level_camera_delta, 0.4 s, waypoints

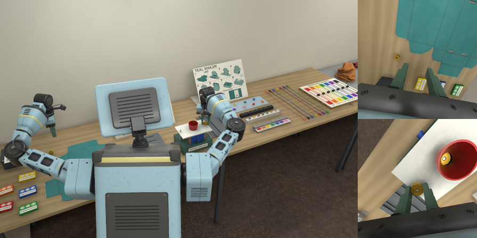R 150 1059 1439, 0 100 0, -99 0 14, 25. L -709 993 1270, 0 100 -1, 41 -1 -91, 41. Base. Camera 2002, -1 58 81, 100 1 0

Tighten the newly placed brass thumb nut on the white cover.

R500500500500598500490 L500500500 B500500500
